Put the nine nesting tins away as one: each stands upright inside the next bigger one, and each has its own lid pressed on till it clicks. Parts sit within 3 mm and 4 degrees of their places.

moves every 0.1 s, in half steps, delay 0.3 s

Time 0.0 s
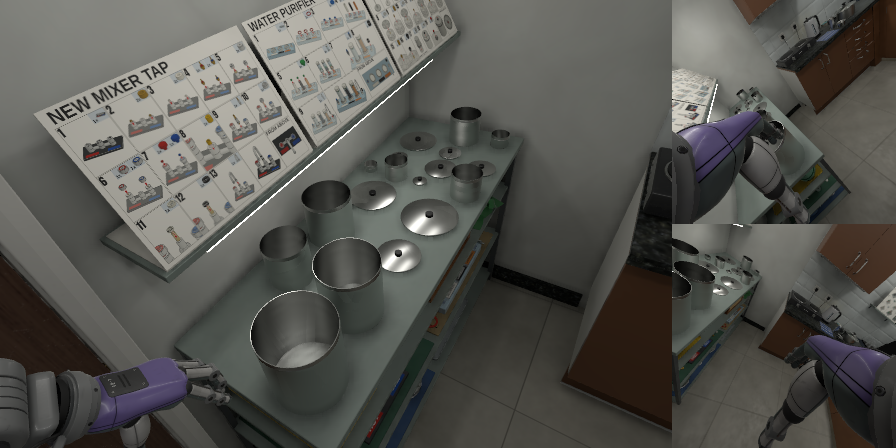C541 R515618243500600500570500571096t515488623i521606624m504606625r487607622e560575183 L442624299500600500430500429096t515512623i521394624m504394625r487393622e373626261

hold
R507506502500496500500
R517514505500488500500
R529522508500480500500
R542532508500472500500
R549540510500464500500
R553544512500462500500
R553542512500462500500
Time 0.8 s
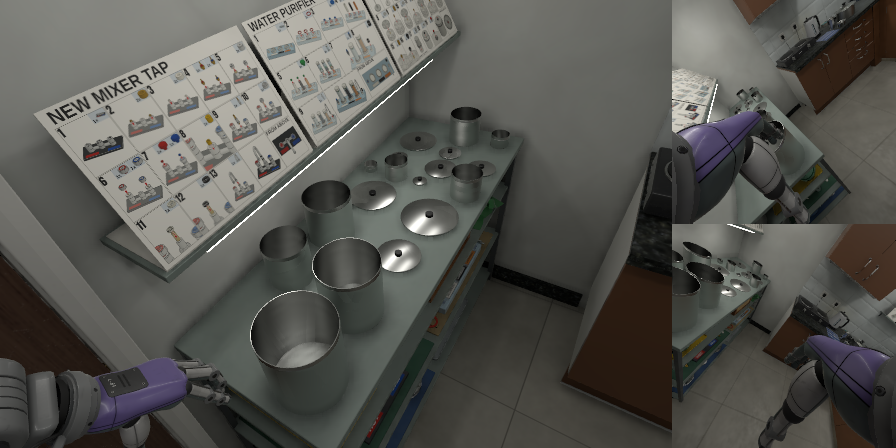C541 R521623245500600500559500580096t515488623i521606624m504606625r487607622e567582180 L442624299500600500430500429096t515512623i521394624m504394625r487393622e373626261

R548538513501466502500
R540532512500472500500
R531524506500478500500
R518514503500488500500
R506506501
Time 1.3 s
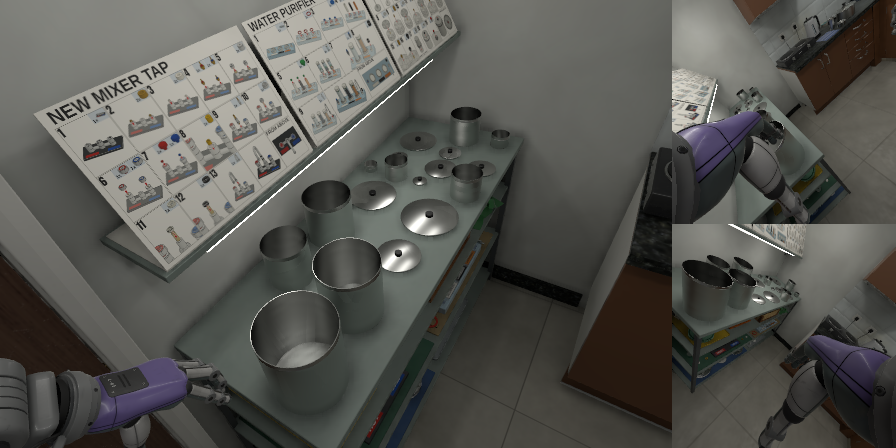C541 R535634248500600500528500596096t515488623i521606624m504606625r487607622e579598171 L442624299500600500430500429096t515512623i521394624m504394625r487393622e373626261

hold
hold
hold
Rt500499499i500502499
Rt500492497i500509496m500505498r500502499
Rt498485492i500517490m500512493r500509495
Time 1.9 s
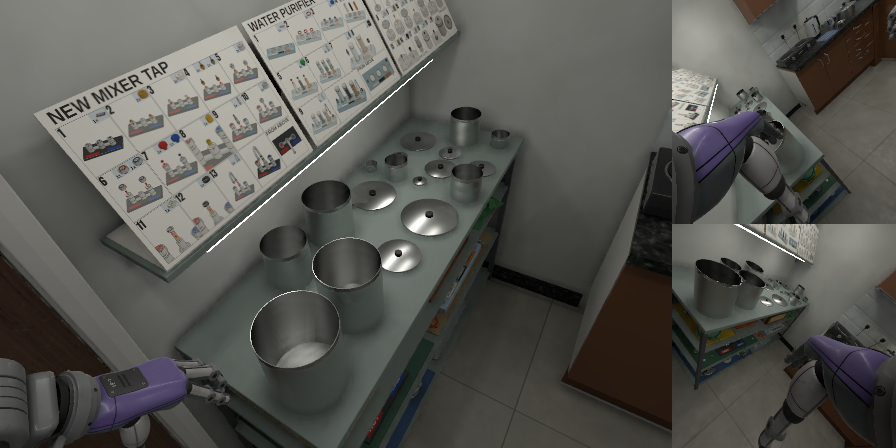C541 R537636248500600500525500597096t515488623i521606624m504606625r487607622e581601169 L442624299500600500430500429096t515512623i521394624m504394625r487393622e373626261

Rt500481488i500522485m500520487r500516490
Rt500484488m500514489r500517488
Rt500491491i500510491m500510491
Rt500496495i500504495m500506495r500508493
Rm500504497r500505495
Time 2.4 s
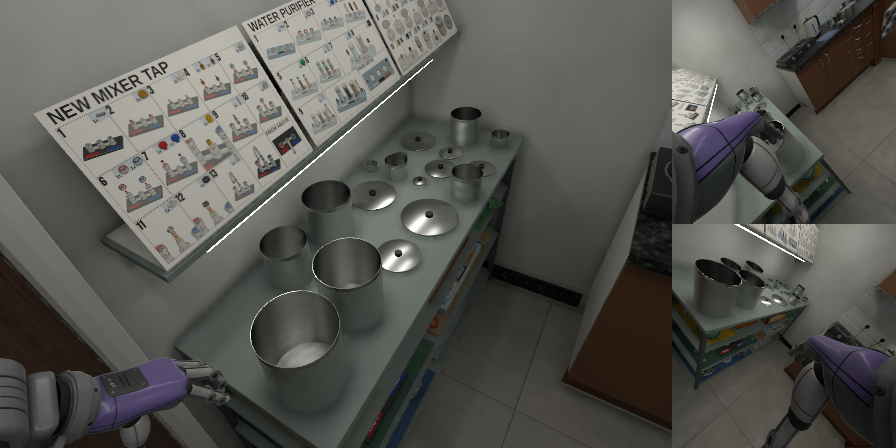C541 R537636248500600500525500597096t515468611i521626612m504625614r487622612e581601169 L442624299500600500430500429096t515512623i521394624m504394625r487393622e373626261

hold
B501499501
B502498504
B505496507
B508493511
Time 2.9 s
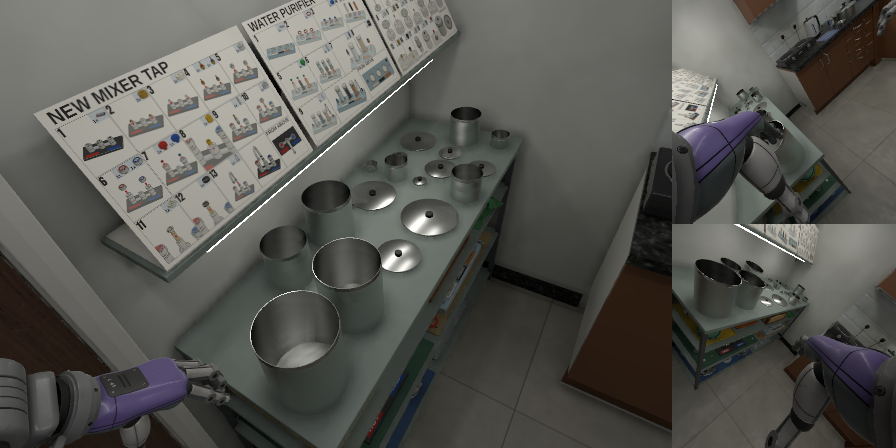C541 R537635249500600500524500597096t515464607i521630607m504630609r487630604e581601169 L442624299500600500430500429096t515512623i521394624m504394625r487393622e373626261

B510490515
B513488519
B515486523
R501500502 B518484526
B520483529
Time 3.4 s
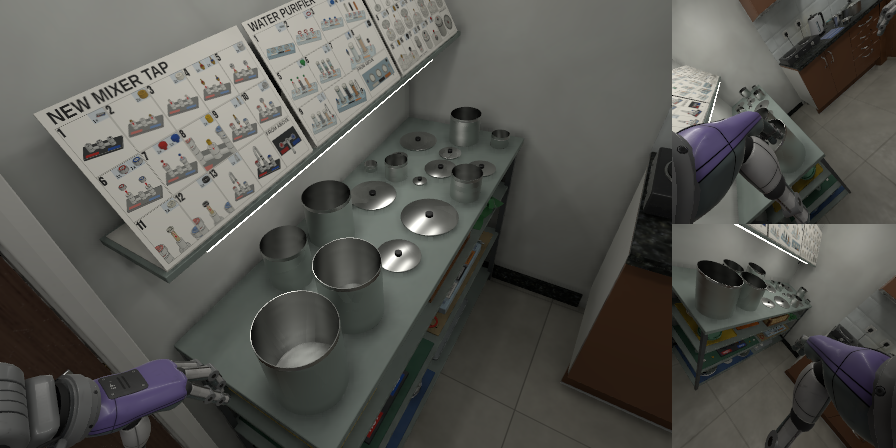C541 R540635253500600500519500598096t515464607i521630607m504630609r487631604e587601175 L442624298500600500434500425096t515512623i521394624m504394625r487393622e376626257

B522481533
B524479536
B526477538
B529475542
B531473545
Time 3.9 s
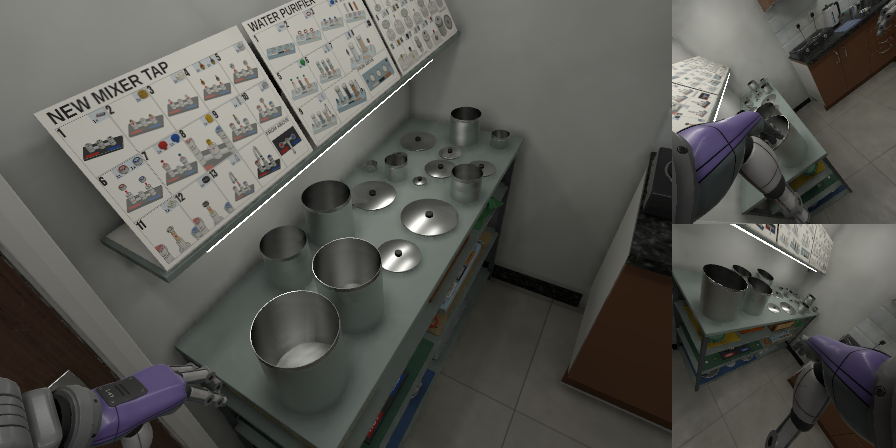C541 R545635264500600500507500600096t515464607i521630607m504630609r487631604e601601191 L443624296500600500443500417096t515512623i521394624m504394625r487393622e381626248

B532472547
B534470550
B537469553
B538468554
B539467555
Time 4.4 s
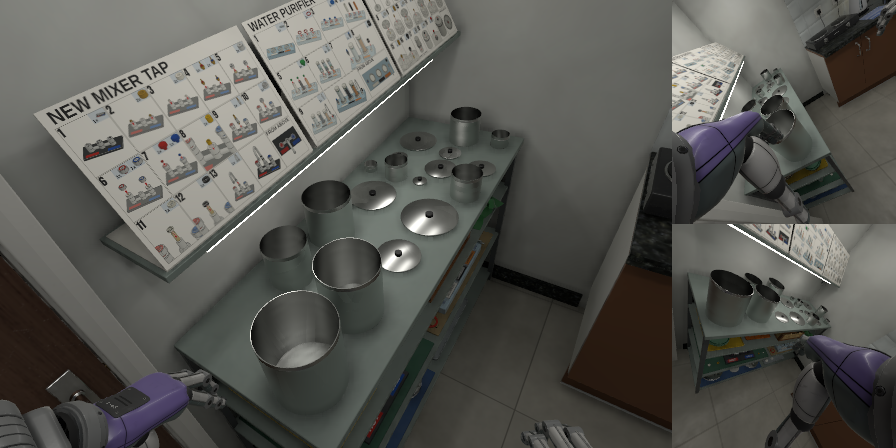C541 R550635278500600500491500600096t515464607i521630607m504630609r487631604e618601218 L444624294500600500457500410096t515512623i521394624m504394625r487393622e392626236

B539467557
B541466559
B542465560
B543464562
B543464562
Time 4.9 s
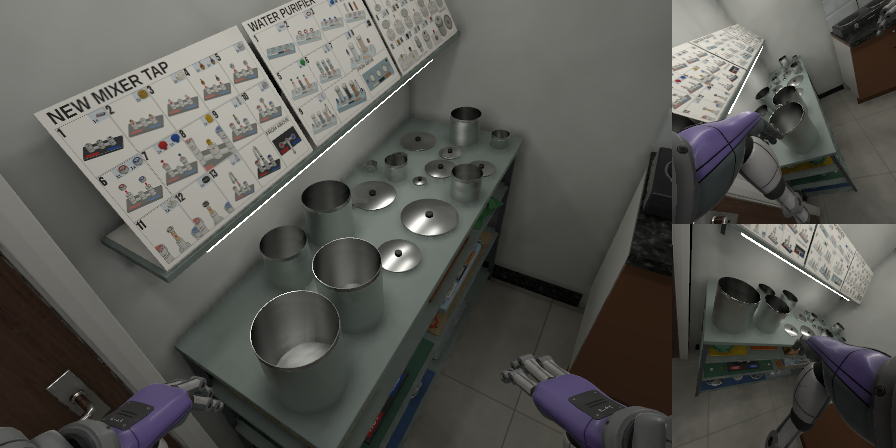C541 R553635299500600500470500595096t515464607i521630607m504630609r487631604e633601255 L446624291500600500478500402096t515512623i521394624m504394625r487393622e408626224

B544463564
B544463563
B545463564
B545463564
B545462565
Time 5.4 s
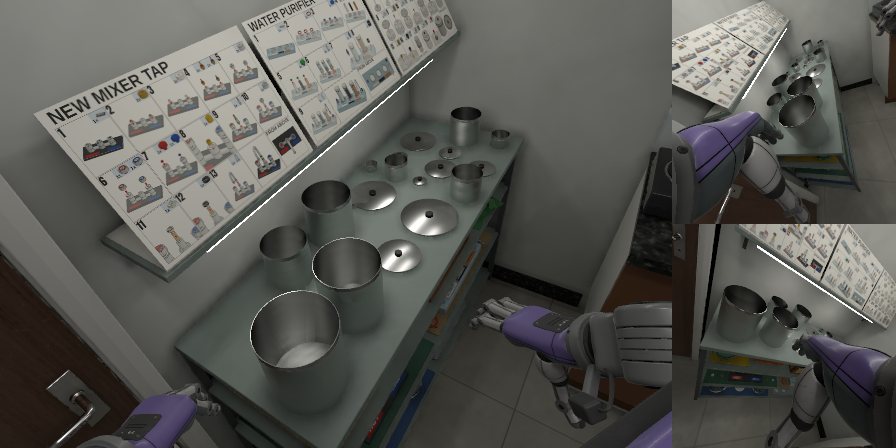C541 R551635325500600500446500584096t515464607i521630607m504630609r487631604e639601298 L450624289500600500504500400096t515512623i521394624m504394625r487393622e428626214

B544463564
B544463564
B543464562
B543464562
B542465561
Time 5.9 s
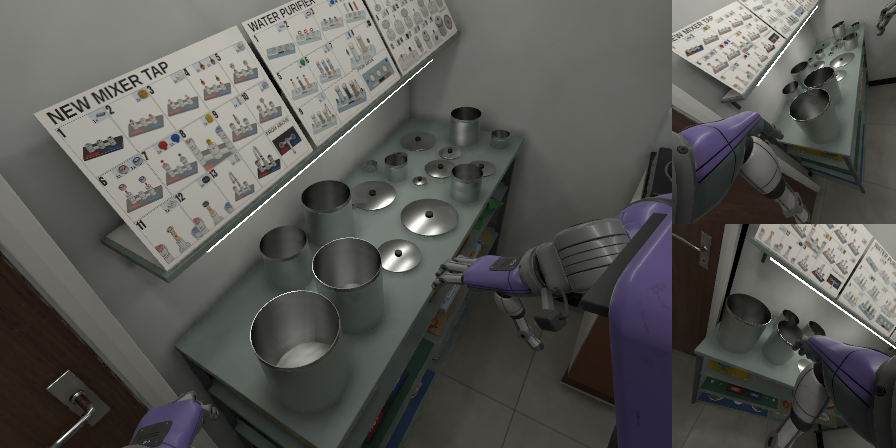C541 R543635347500600500427500568096t515464607i521630607m504630609r487631604e635601343 L453624288500600500528500404096t515512623i521394624m504394625r487393622e451626210

B540466558
B540466558
B538468554
B537469553
B535470551
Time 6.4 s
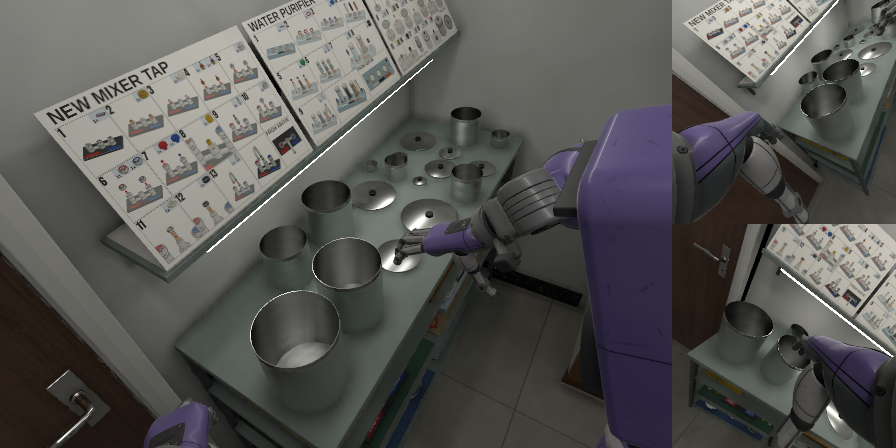C541 R532635364500600500415500552096t515464607i521630607m504630609r487631604e621601382 L456624288500600500547500412096t515512623i521394624m504394625r487393622e472626211

B533471548
B531473545
B529475543
B527476540
B525478536
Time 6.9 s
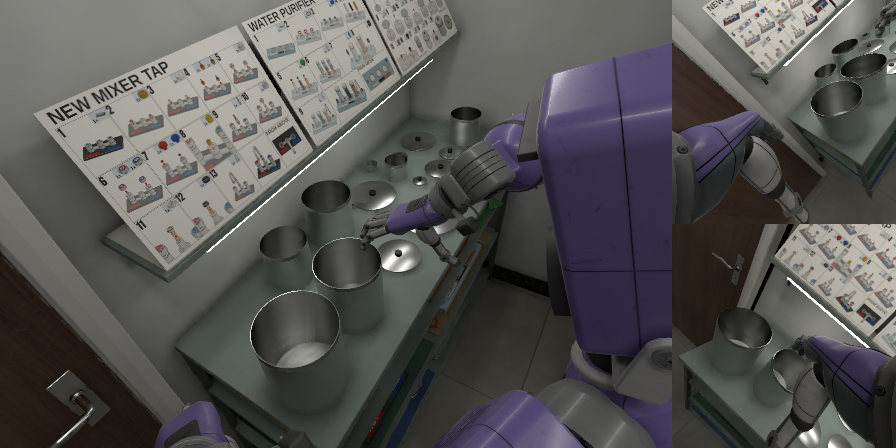C541 R518635378500600500406500533096t515464607i521630607m504630609r487631604e603601412 L459624288500600500565500424096t515512623i521394624m504394625r487393622e489626216

B522480533
B521482531
B518484527
B516486524
B513488520
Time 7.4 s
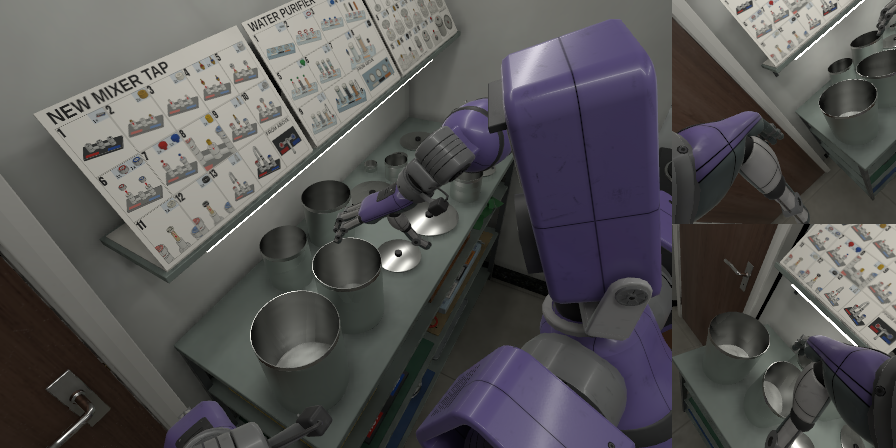C541 R507635385500600500402500520096t515464607i521630607m504630609r487631604e586601431 L461624289500600500574500433096t515512623i521394624m504394625r487393622e501626221

B511490516
B509492512
B506494509
B503496506
hold
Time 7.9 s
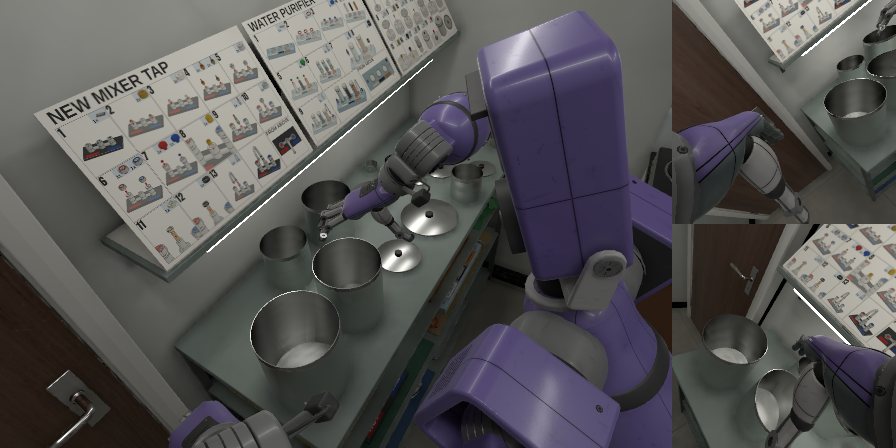C541 R502636388500600500401500514096t515464607i521630607m504630609r487631604e577601440 L462624289500600500578500437096t515512623i521394624m504394625r487393622e506626224

hold
hold
hold
hold
hold
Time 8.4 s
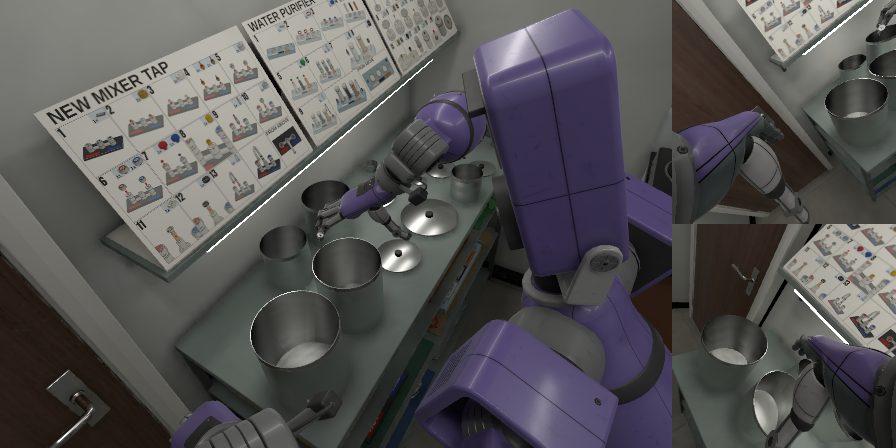C541 R501635388500600500401500513096t515464607i521630607m504630609r487631604e575601441 L462624289500600500579500438096t515512623i521394624m504394625r487393622e507626225

hold
R500504500e496510501 L500504500e495508504
R498516501e484544505 L498516501e479534512
R498534501499500498500e473578508 L498532501499500498500e466560522
R498544501e471590508 L498542501e463572524
R500544500e472584504 L500544500e467572523
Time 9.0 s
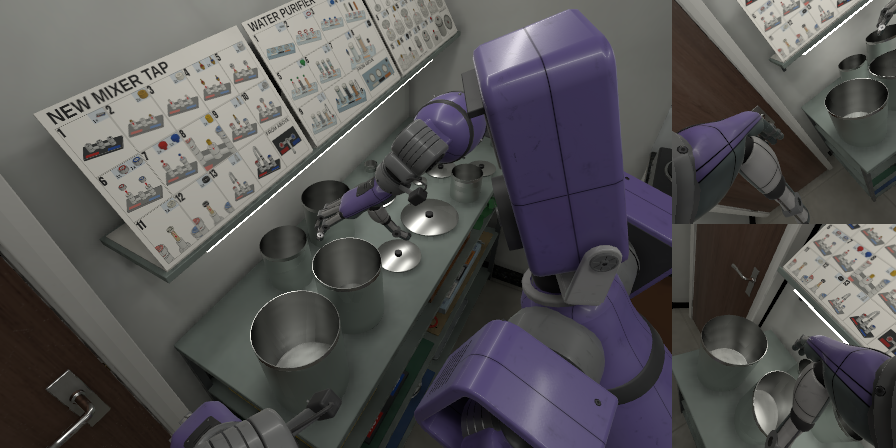C541 R501636389500600500401500513096t515464607i521630607m504630609r487631604e574605442 L462625289500600500579500438096t515512623i521394624m504394625r487393622e506629226

R502538499e476574501 L502538499e470564524
R502524499501500502500e482552499 L502524499501500502500e475548520
R500508500e488526497 Le483528514
Re493510498
hold
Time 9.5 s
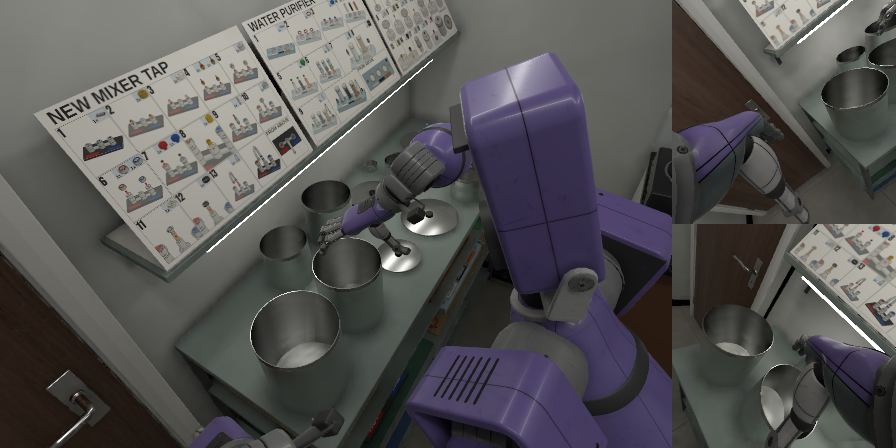C541 R501647389501600499401501514096t515464607i521630607m504630609r487631604e568626443 L462636289500600500579500438096t515512623i521394624m504394625r487393622e497647232

L500502500
L500500500
R498500501500498500500t500504504i500496504m500496504r500496504
R495498509502494499500t500510508i500490508m500490508r500491508
R489502519500488497500t500512509i500487510m500487510r500489509
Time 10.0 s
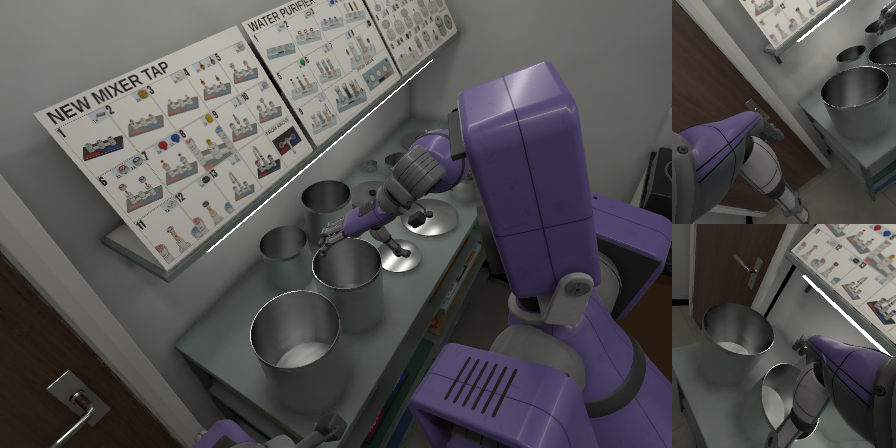C541 R501647389500600500401500513096t515464607i521630607m504630609r487631604e567627443 L462636289500600500579500438096t515512623i521394624m504394625r487393622e496648233

R486514524499484496500t500510507i500487509m500487509r500488509
R484522525500482497500t501506504i500488508m500487508r500488508
R484526528500482497500t501504502i500488507m500487506r500488507
R484524528500482497500t500503502i500492504m500495503r500489504
R483522526500482497500t500504503i500494503m500496502r500495502
